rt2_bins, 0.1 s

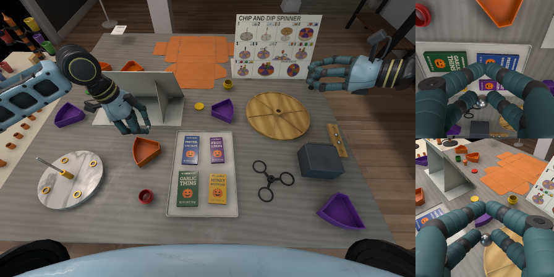R 537 -295 350, 58 71 -41, 77 -63 0, 0, tips 19 -5 130, 19 8 130, -19 15 131, -19 -12 131. L 444 201 228, 0 -26 -97, 100 1 0, 0, tips 19 7 131, 19 -7 130, -19 -16 131, -19 10 131. Base. Head 0 57. Camera 124 -2 658, 54 0 -84, 0 -100 0

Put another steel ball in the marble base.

0 128 128 128 128 128 128 255 128 128 128 128 128 128 128 128 128 128 128 128 128 128 128 128 128 128 255 128 128 128 128 128 128 128 128 128 128 128 128 129 139 139 128 128
